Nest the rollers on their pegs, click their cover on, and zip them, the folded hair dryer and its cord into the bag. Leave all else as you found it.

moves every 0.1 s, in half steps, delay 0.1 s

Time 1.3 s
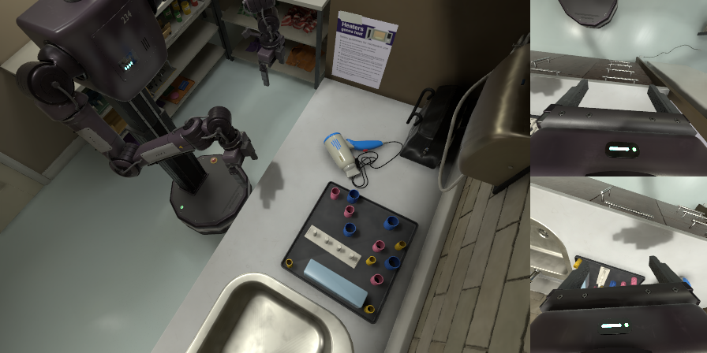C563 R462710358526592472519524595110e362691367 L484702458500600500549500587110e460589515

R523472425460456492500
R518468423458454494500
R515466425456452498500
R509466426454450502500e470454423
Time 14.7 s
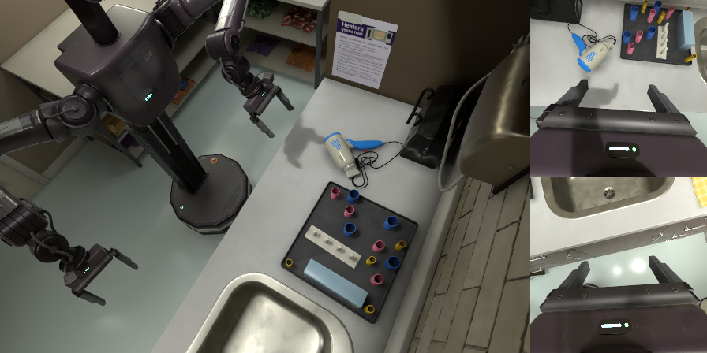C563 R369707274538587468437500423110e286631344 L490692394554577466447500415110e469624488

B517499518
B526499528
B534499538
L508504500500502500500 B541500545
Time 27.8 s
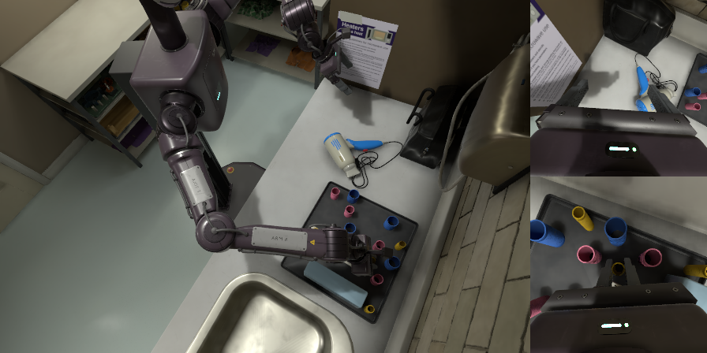C563 R555746291549587495490500400020e447670299 L549693434563577490485500401110e491624511

R497430503
R489412504
R475414508
R448446516
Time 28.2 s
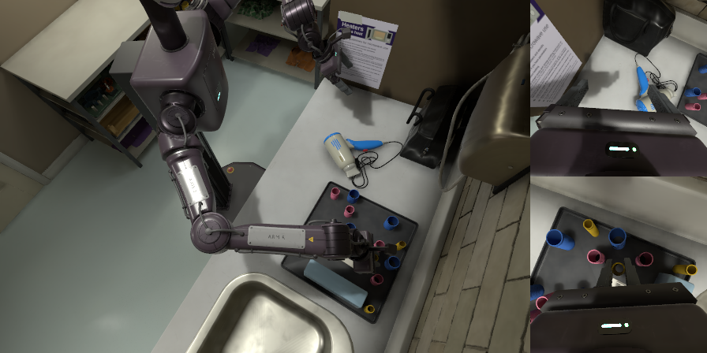C563 R554732292550587495490500400020e443664297 L549693434563577490485500401110e491624511

R427484523
R439506519
R464514511
R483522507
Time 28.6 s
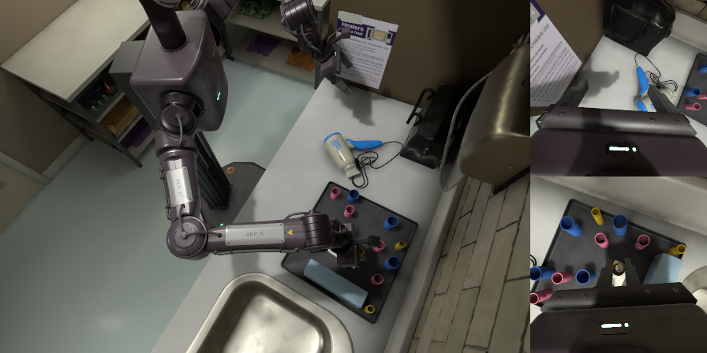C563 R542728295550587495490500400020e433661294 L548692434563577490485500401110e491624511

R495524504
R499514503
hold
hold
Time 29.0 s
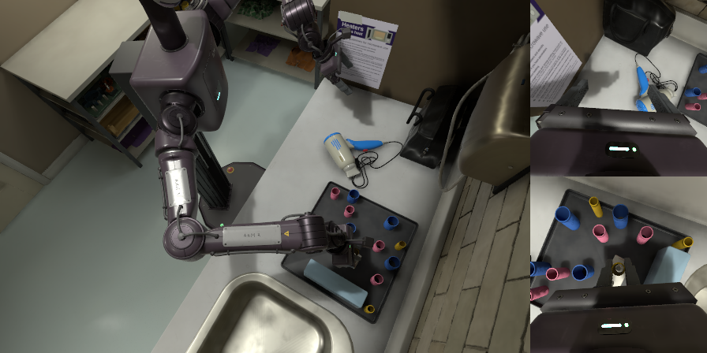C563 R541733296549587495490500400020e432662294 L549693434563577490485500401110e491624511

hold
hold
hold
hold
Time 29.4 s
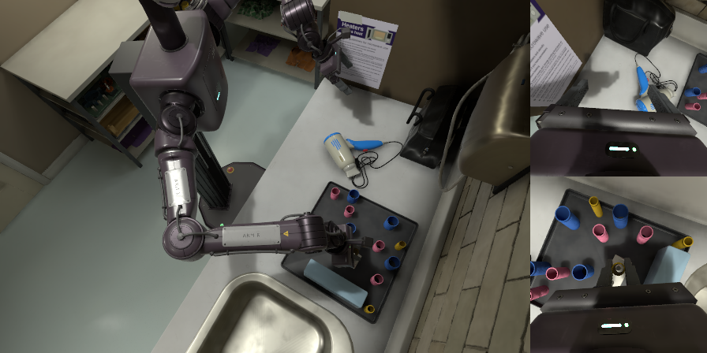C563 R540733296550587495490500400020e432662294 L549692434563577490485500401110e491624511

hold
R497500505
R498506507
R499526504
R499546503
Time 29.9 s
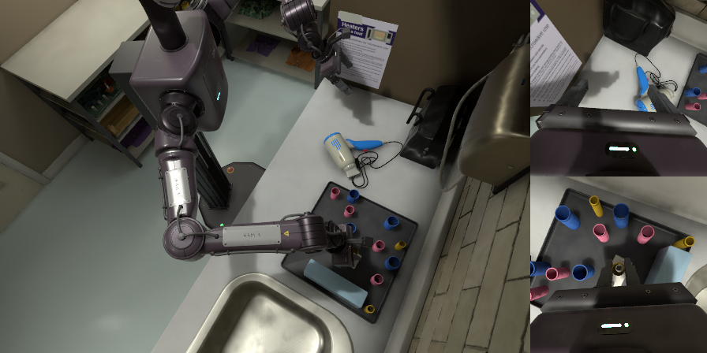C563 R540733296549587495490500400020e432662294 L549693434563577490485500401110e491624511

R499550503
R499542503499500498510
R499524503
R497506503
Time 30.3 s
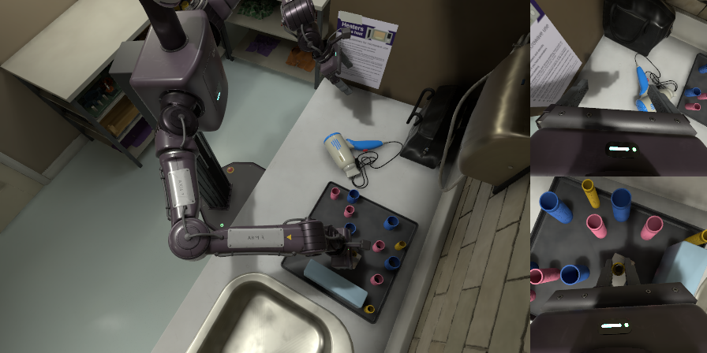C563 R541744296550587495490500400020e433665294 L549693433563577490485500401110e491624511

hold
R496494501
R498476501
R499456503
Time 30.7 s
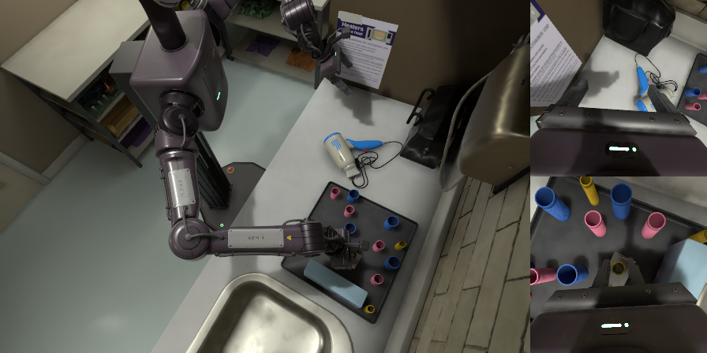C563 R540745296550587495490500400030e433665294 L549693434563577490485500401110e491624511

R499452503
R503456503500500500504
R532464509
R565474515
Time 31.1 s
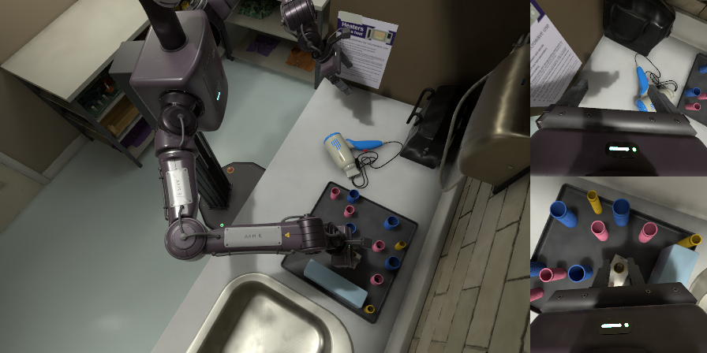C563 R541736296550586495490500400030e432663294 L549693434563577490485500401110e491624511

R588484519e594518532
R594490519
R594496519
R589506518
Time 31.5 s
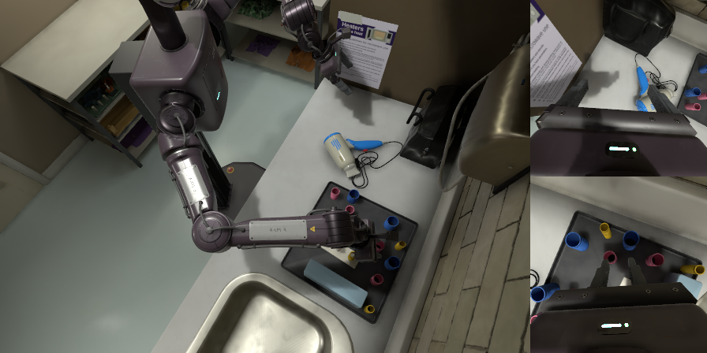C563 R559732299550587496490501400034e449666300 L549693434563577491485500401110e491624511

R583514516
R569518514
R538512509
R509504503
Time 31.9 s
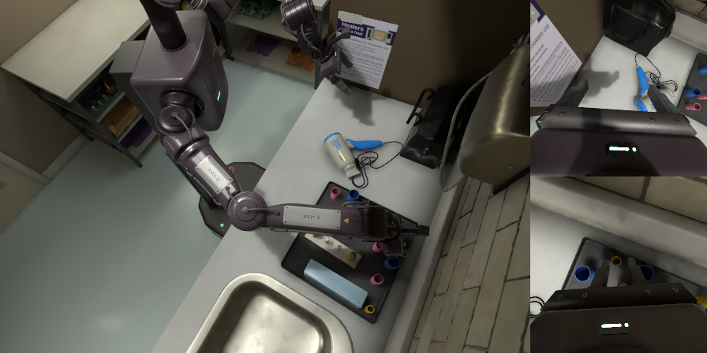C563 R578735302549587496491501400034e468667313 L549693434563577490485500401110e491624511

hold
R494496502
hold
hold
